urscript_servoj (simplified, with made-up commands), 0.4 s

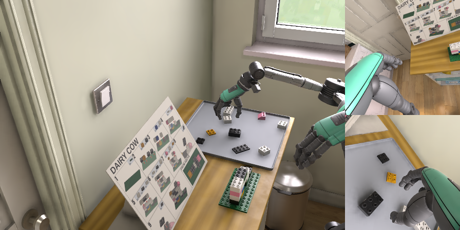R joints -28 74 59 105 81 -72 3, 469 -516 74, 0 1 -100, 100 -3 0, 56, tips 15 11 124, 23 82 126, 6 82 125, -10 40 66, -22 39 60. L joints 148 43 -70 116 107 -110 76, 349 95 347, 0 0 -100, -100 0 0, 96, tips 15 12 123, 21 -106 124, 4 -106 125, -13 -107 122, -28 -104 102. Torso joints 159. Base. Camera 691 751 909, 1 -84 -54, -100 2 -5
right: servoj([-0.4821, 1.2964, 1.0345, 1.8365, 1.4129, -1.2613, 0.0582])
right: rq_move(105)
right: set_thumb([0.015, 0.011, 0.124])
right: set_index([0.023, 0.082, 0.126])
right: set_middle([0.006, 0.082, 0.125])
right: set_ring([-0.010, 0.040, 0.066])
right: set_little([-0.022, 0.039, 0.060])
left: servoj([2.5865, 0.7525, -1.2231, 2.0171, 1.8598, -1.9173, 1.3332])
left: rq_move(0)
left: set_thumb([0.015, 0.012, 0.123])
left: set_index([0.021, -0.106, 0.124])
left: set_middle([0.004, -0.106, 0.125])
left: set_ring([-0.013, -0.107, 0.122])
left: set_little([-0.028, -0.104, 0.102])
set_torso([0.159])
set_base([0.000, 0.000, 0.0000])

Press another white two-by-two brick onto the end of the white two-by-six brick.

right: servoj([-0.4574, 1.2962, 0.9837, 1.6306, 1.4925, -1.2084, -0.2031])
right: rq_move(104)
right: set_thumb([0.015, 0.010, 0.124])
right: set_middle([0.006, 0.082, 0.126])
right: set_ring([-0.010, 0.040, 0.065])
right: set_little([-0.021, 0.039, 0.059])
left: servoj([2.5860, 0.7540, -1.2230, 2.0184, 1.8600, -1.9173, 1.3330])
set_base([0.000, 0.000, -0.0001])
